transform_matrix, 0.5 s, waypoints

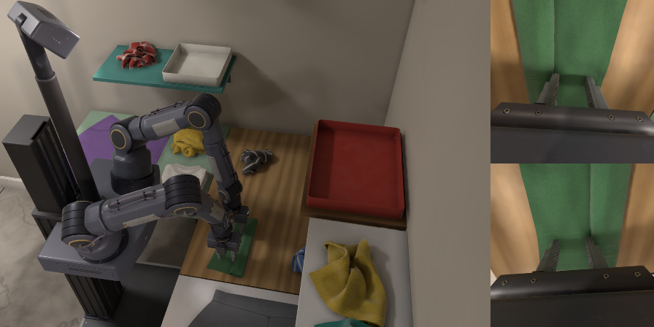R 432 -13 765, 5 0 -100, 100 -5 5, 41. L 440 113 764, 5 0 -100, -100 6 -5, 41. Base. Camera 681 -927 2154, -13 70 -70, 99 16 -2
right matrix: 0.053 0.997 0.054 0.432 0.999 -0.053 -0.002 -0.013 0.001 0.054 -0.999 0.765; gripper: 0.041
left matrix: -0.064 -0.997 0.047 0.440 -0.998 0.064 -0.002 0.113 -0.001 -0.047 -0.999 0.764; gripper: 0.041
base: 0.000 0.000 0.000

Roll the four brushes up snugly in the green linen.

right matrix: 0.054 0.997 0.052 0.437 0.999 -0.054 -0.002 -0.013 0.001 0.052 -0.999 0.764; gripper: 0.045
left matrix: -0.063 -0.997 0.048 0.445 -0.998 0.063 -0.004 0.113 0.001 -0.048 -0.999 0.763; gripper: 0.045
